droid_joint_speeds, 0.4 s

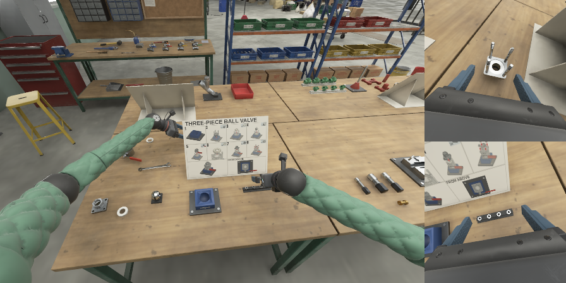R joints 19 55 -46 134 18 -75 -122, 610 -239 127, 64 6 -77, 9 -100 0, 110. L joints 51 31 -55 66 101 -54 116, 975 158 73, 25 -76 -61, -95 -31 0, 86. Torso joints 849. Base. Head 0 42. Camera 147 -1 764, 74 0 -68, 0 -100 0

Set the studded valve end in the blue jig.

[0.00, 0.00, 0.00, 0.00, 0.00, 0.00, 0.00, 0.00, 0.00, -0.14, -0.01, -0.14, -0.03, 0.01, -0.07, 0.22, 0.000, 0.000, 0.000, 0.000, 0.00, 0.00]
